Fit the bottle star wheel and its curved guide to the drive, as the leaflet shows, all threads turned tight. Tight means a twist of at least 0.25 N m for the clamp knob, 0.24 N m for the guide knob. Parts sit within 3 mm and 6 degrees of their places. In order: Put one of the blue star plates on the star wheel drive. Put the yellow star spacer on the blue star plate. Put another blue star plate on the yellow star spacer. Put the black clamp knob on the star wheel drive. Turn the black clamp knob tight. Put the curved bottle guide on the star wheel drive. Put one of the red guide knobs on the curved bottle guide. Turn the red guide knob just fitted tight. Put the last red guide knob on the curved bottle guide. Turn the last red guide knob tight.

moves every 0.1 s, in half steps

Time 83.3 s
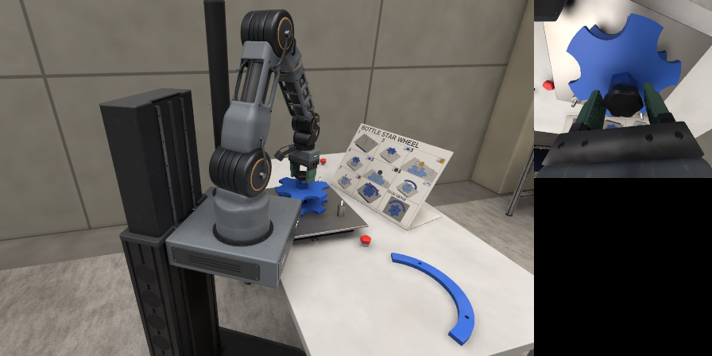C525 R530611486500600500426500567059e500497439

R500500500500382500500
R500500500500382500500
R500500500499384499500
R499500499499382499500
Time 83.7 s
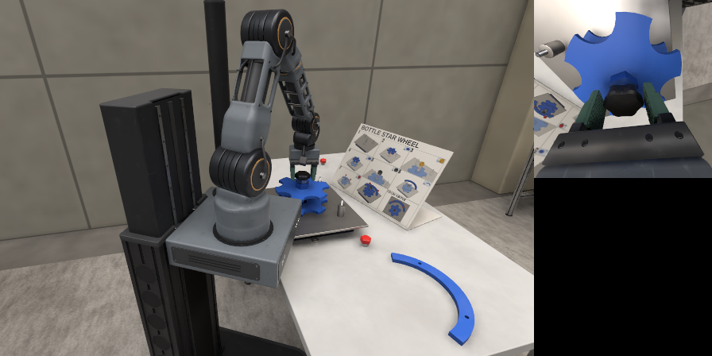C525 R531611486500600500400500497059e500497439

R499500499500382500500
R500500500500384500500
R500500500501384499500
R500500500500382497500
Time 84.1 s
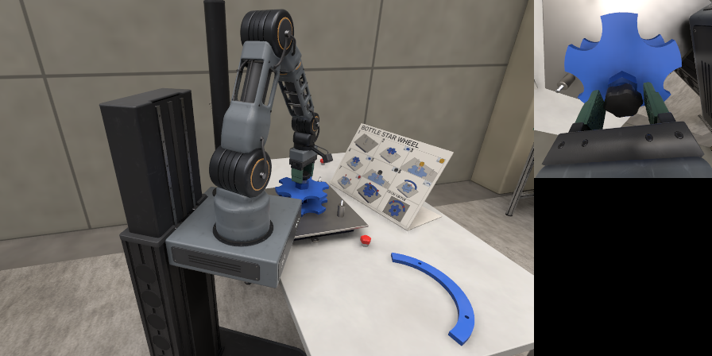C525 R530611486500600500437500422059e500497439

R500500500499382499500
R500500500499382499500
R500500500500386500500
R500500500500398500500
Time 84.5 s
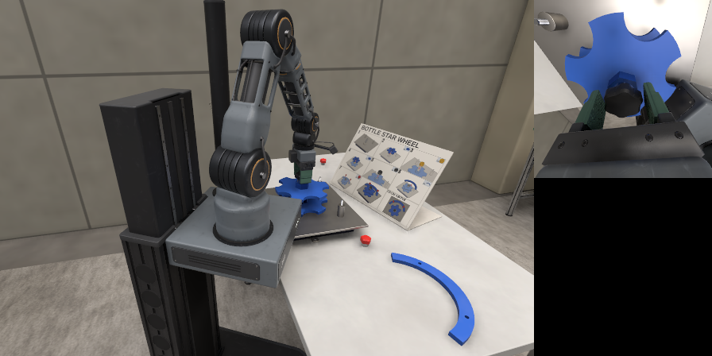C525 R530611486500600500529500404059e500497439

R500500500500416500484
R500500500500450500500
hold
hold
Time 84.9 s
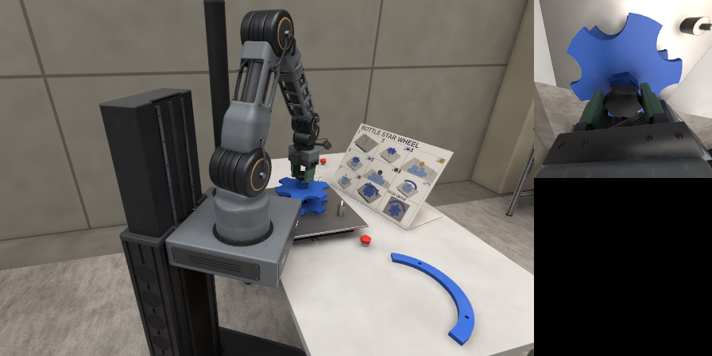C525 R530611486500600500564500423051e500497439

hold
hold
R500500500500500500492
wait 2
R500500500500536500500
R500500500500574500500
